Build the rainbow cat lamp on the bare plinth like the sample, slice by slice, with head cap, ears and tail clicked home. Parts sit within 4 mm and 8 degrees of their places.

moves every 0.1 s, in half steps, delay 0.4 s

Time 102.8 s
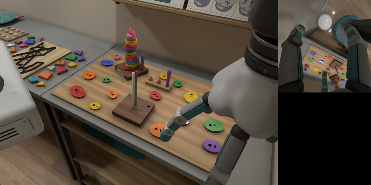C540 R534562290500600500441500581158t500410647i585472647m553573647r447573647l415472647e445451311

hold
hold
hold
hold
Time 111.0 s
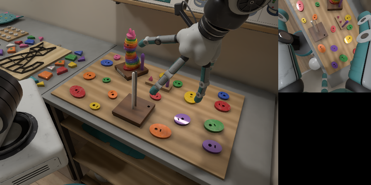C540 R527572363476587542586539468158t500382627i610464631m557578644r443578644l390464631e447484324

R494502537
hold
hold
hold
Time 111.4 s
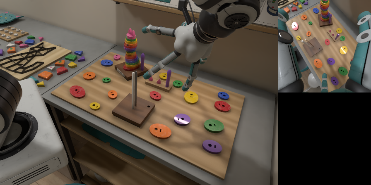C540 R527574380474578557580551467158t500382627i610464631m557578644r443578644l390464631e451485326

hold
hold
hold
hold
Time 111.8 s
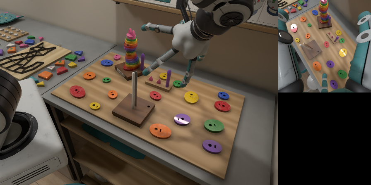C540 R527574383474578557580551467158t500382627i610464631m557578644r443578644l390464631e452485327

hold
R481508502
R464518507500498500500
R444526511500496500500
R431530512500496500500
R413528511503494501500
R399524508503490501500
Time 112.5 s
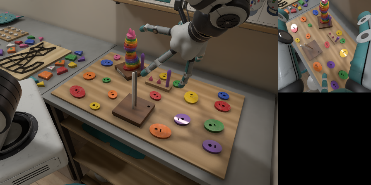C540 R524576384474578557580551467158t500382627i610464631m557578644r443578644l390464631e451485327

R393518509503490501500
R393516513503490501500
R395514525503490503500
R405512536502490504500
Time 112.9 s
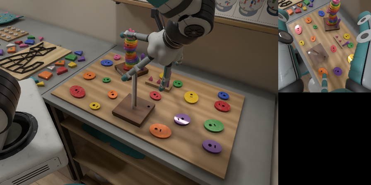C540 R508582387471577557581552471158t500382627i610464631m557578644r443578644l390464631e443483327

R423510548501492502500
R438510554503492501500
R448510546
R458510533501498502500
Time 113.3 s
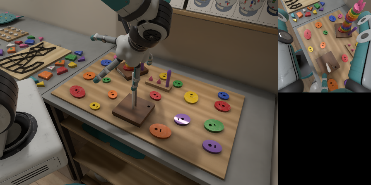C540 R485586391466576556582553478158t500382627i610464631m557578644r443578644l390464631e430480324

R474504515
hold
hold
hold
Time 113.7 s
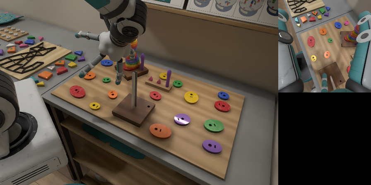C540 R471589402463575555583553482158t500382627i610464631m557578644r443578644l390464631e426480324

hold
hold
hold
R502498499
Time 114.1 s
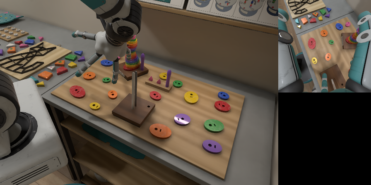C540 R469589403463575555583554482158t500382627i610464631m557578644r443578644l390464631e426480323

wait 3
R487514499499496498500
R472528501496490495500
R460536502492482492500
R450542500487474490500
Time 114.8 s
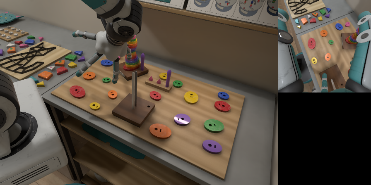C540 R469589404463575555583554482158t500382627i610464631m557578644r443578644l390464631e426480324

R442546496485466485500
R438546496482460479500
R436544497484458477500
R435544495483456475500
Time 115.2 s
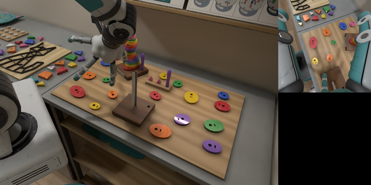C540 R464594404462578549585550487158t500382627i610464631m557578644r443578644l390464631e427480325

R435544495485454474500
R437542494486454473500
R436542492490454472500
R435542491492456471500
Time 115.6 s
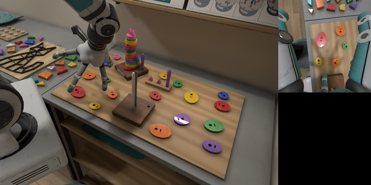C540 R451605403463588528593537507158t500382627i610464631m557578644r443578644l390464631e427480328

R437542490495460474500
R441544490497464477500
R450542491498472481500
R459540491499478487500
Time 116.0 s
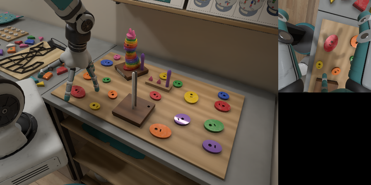C540 R437615402476597507591519537158t500382627i610464631m557578644r443578644l390464631e426481332

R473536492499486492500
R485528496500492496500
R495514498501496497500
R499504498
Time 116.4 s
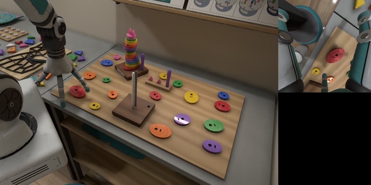C540 R425625400494600499580505560158t500382627i610464631m557578644r443578644l390464631e423482338

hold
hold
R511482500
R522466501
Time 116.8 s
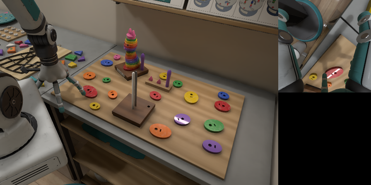C540 R421631399499600499575502566158t500382627i610464631m557578644r443578644l390464631e422483344

R540462502502500499500
R551470502
R537484500
hold
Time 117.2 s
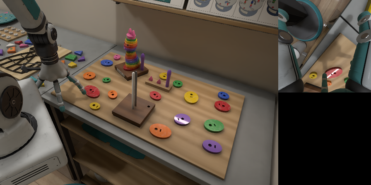C540 R422629400499600499575501566158t500382627i610464631m557578644r443578644l390464631e422483343

R502500499
hold
hold
hold
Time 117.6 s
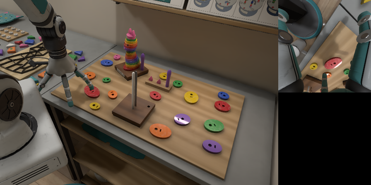C540 R430624400499600500575501566158t500382627i610464631m557578644r443578644l390464631e423482337

R511506511502500499500
R524512520
R529518516503500497500
R526520500
R518520481
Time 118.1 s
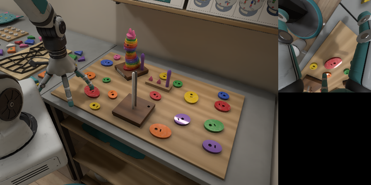C540 R430624400499600499575501566158t500382627i610464631m557578644r443578644l390464631e423482338

R512516473502500499500
R506508482
R501502493501500497500
hold
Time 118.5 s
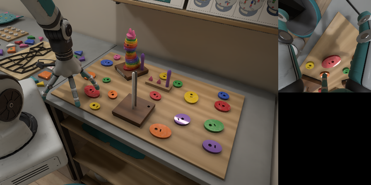C540 R435628403501600501575499566158t500382627i610464631m557578644r443578644l390464631e425483343

hold
R501512497
R503524497501500502500
R504524498
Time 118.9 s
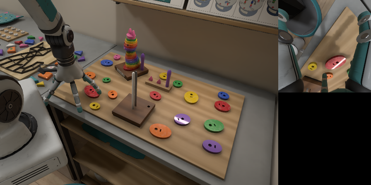C540 R437630400502600502575497566158t500382627i610464631m557578644r443578644l390464631e426483343

R502516499
R499510498
R499506498
hold
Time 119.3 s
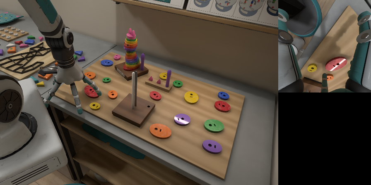C540 R437633400502600502575497566158t500382627i610464631m557578644r443578644l390464631e426484346

hold
hold
Rm495494502r505494502
Rm495493502r505493502
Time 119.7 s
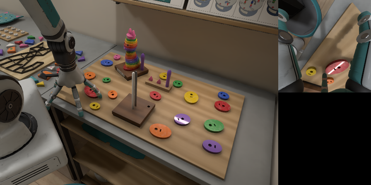C540 R437636400502600502575498566158t500382627i610464631m557578644r443578644l390464631e427485349

Rm495493502r505493502
Rm495493502r505493502
Rm494492502r506492502
Rm492491502r508491502
Rm491492502r510492502
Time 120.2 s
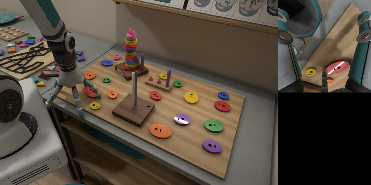C540 R437636400502600502575498566158t500382627i610464631m552572646r448572646l390464631e427485349

Rm488492502r513492502
Rm485493502r516493502
Rm482494502r519494501
hold
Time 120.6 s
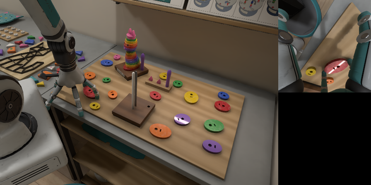C540 R437636400502600502575497566158t500382627i610464631m551565646r449565647l390464631e427485349

hold
R504482498500496500500r509496500
R508464499500494500500r513497500
R515448500502486499500r517498500
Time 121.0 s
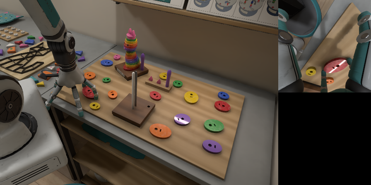C540 R437636400502600502575497566158t500382627i610464631m550563647r451561647l390464631e427485349

R525436502502478499500r522496501
R536424504501468497500r524492501
R545420505501462497500r526491502
R549420503501456497500
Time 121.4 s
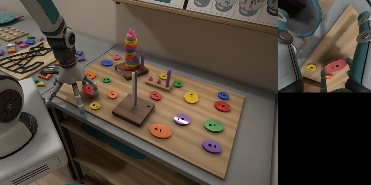C540 R438631400502600502573497568158t500382627i610464631m549562647r449560645l390464631e426484345

R550422500504452498500
R552426495504450498500
R553430493504450498500
R554434490501448497500
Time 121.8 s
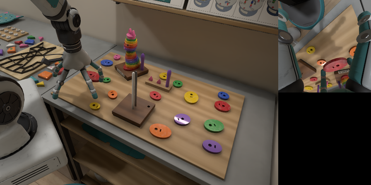C540 R446615401502600504553495585158t500382627i610464631m552563646r453556646l390464631e425481331

R557436486502448499500
R558438484504446498500
R559442479504446498500
R561446474504446500500
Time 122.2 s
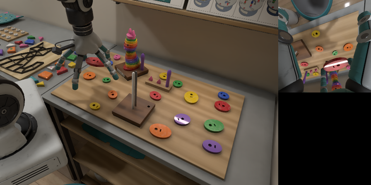C540 R458599401500600508518492598158t500382627i610464631m553564646r455553647l390464631e421480320

R564450473503448501500
R570454470503448501500
R573462467503448501500
R578474463503450501500
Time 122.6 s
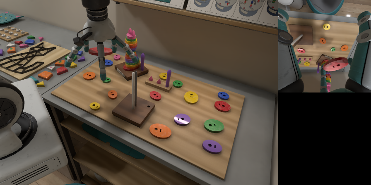C540 R470586397497599510478490597158t500382627i610464631m553564646r455553647l390464631e419480316

R580484459503452501500
R580496457503456501500
R575504457503460501500
R569510462500468500500
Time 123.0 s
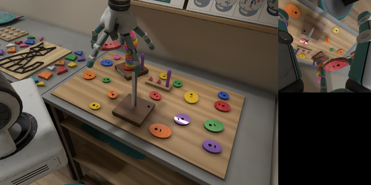C540 R485577391492599510443487581158t500382627i610464631m553564646r455553647l390464631e420480319

R558514467500476500500
R544516475500484500500
R531516480500490500500
R517510488
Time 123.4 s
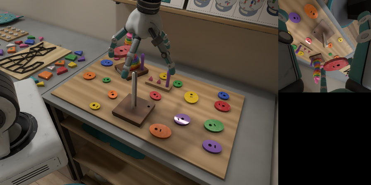C540 R502577382487599509420484558158t500382627i610464631m553564646r455553647l390464631e428480325

hold
R498498496499500498500
hold
R498500501502498499500
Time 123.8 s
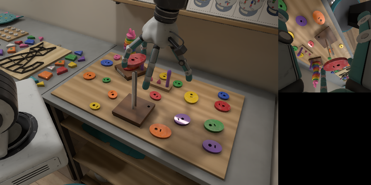C540 R511580377485599507414484549158t500382627i610464631m553564646r455553647l390464631e436481328

R503510512504482500500
R504522520506468499500
R503530516506476499500
R500530504
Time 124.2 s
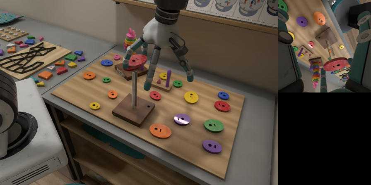C540 R511581377486599507414485549158t500382627i610464631m553564646r455553647l390464631e436481328

R498524496
R498516496
R499514498
R499514498
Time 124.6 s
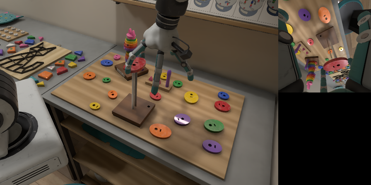C540 R512586381485599508407483534158t500382627i610464631m553564646r455553647l390464631e439482330

R499514498
R498518496
R498532496
R499548498
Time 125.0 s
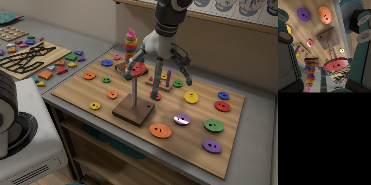C540 R512590380485599509407483534158t500382627i610464631m553564646r455553647l390464631e441483331

R499564498
R501576497
R501582497
R498584496
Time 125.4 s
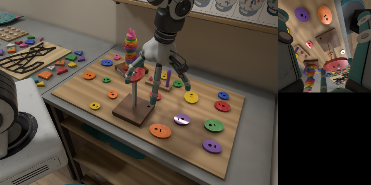C540 R512596380485599509408483534158t500382627i610464631m553565646r455553647l390464631e443483332

R498578496
R499566498
R499554498
R498544496
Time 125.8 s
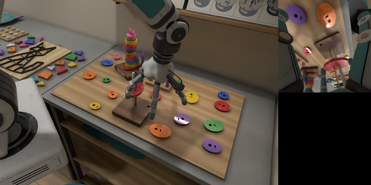C540 R512613380485598509408483534158t500382627i610464631m553565645r455553647l390464631e451486337

R498534496
R499524498
R499512498
hold
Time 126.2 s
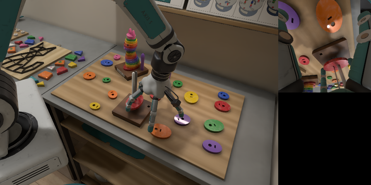C540 R512628380485598509408483534158t500382627i610464631m553565645r455553647l390464631e459491341

hold
Rm505506499r496506501
Rm505507498r495508500
Rm505507498r494509499
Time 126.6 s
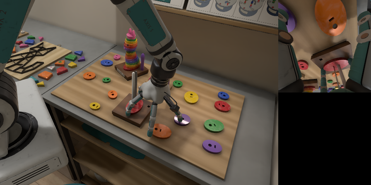C540 R512632380485599509408483534158t500382627i610464631m553565645r455553647l390464631e463493343

Rm505507497r493509498
Rm501506499r496509499
Rm499504500r498509499
Rm497502501r499508499
Rr498508498
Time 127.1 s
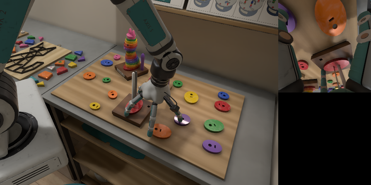C540 R512632380485599509408483534158t500382627i610464631m557571644r451560648l390464631e463493343

Rm498500501r497507498
hold
hold
hold
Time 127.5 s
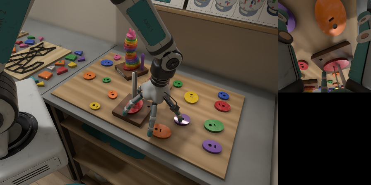C540 R512632380485599509408483534158t500382627i610464631m558577643r447570646l390464631e463493343

R508486492500508500500
R515474485499516498500
R518466475499528498500
R515466468497540499500
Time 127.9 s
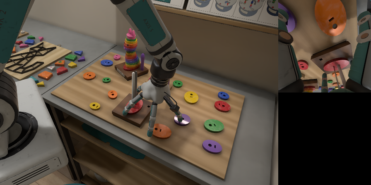C540 R512632380485599509408483534158t500382627i610464631m556577644r444577644l390464631e463493343

R512468458497552497500
R507474451497560497500
R502480449497562497500
R501484447495564498500
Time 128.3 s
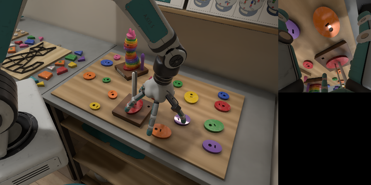C540 R515627377488599510414484549158t500382627i610464631m556577644r444577644l390464631e460491340

R500488448493564499500
R498494449493564499500
R495502448496564500500
R495508448496564500500
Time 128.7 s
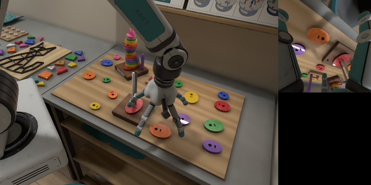C540 R517622367495599512444487582158t500382627i610464631m556577644r444577644l390464631e454487334

R494516450494560502500
R494520455494554502500
R495524463496544502500
R496526469497534499500
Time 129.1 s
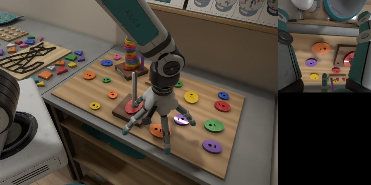C540 R516622355500600509489491599158t500382627i610464631m556577644r444577644l390464631e450485330

R495528478498524501500
R496524486498516501500
R499512494
R497504499500502500500
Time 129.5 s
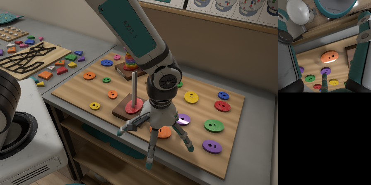C540 R515626347502600506527494596158t500382627i610464631m556577644r444577644l390464631e451485328

hold
hold
R501512497
R503524497500498500500
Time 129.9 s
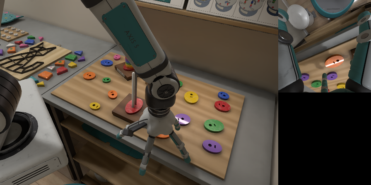C540 R515631344502600505536495593158t500382627i610464631m556577644r444577644l390464631e454486328

R504524498
R500516500
R497510499
R497506499
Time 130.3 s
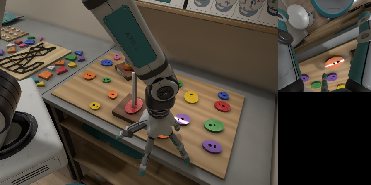C540 R515633344502600505536495593158t500382627i610464631m556577644r444577644l390464631e455487328

R499502498
hold
hold
hold
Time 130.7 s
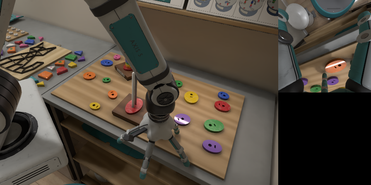C540 R515636344502600505536495593158t500382627i610464631m556577644r444577644l390464631e459489329

hold
hold
R497498499
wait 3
Rm495494502r504495502
Rm493491503r506492503
Rr506492503
Rm494491502r506492502
Rm494492501r505493501
Rm494493501r505493501
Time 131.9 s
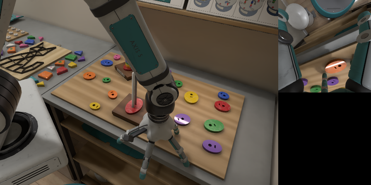C540 R515636344502600505536495593158t500382627i610464631m555576645r444577644l390464631e459489329

Rm495493500r505493500
Rm494492500r506493500
Rm492491500r508492500
Rm490491500r511492500
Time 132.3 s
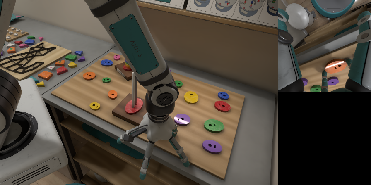C540 R515636344502600505536495593158t500382627i610464631m547565648r452566648l390464631e459489329

Rm486491500r514491500
Rm483492500r518491500
R497496499m478493500r522492500
R497484499500496500500m476492499r525491499
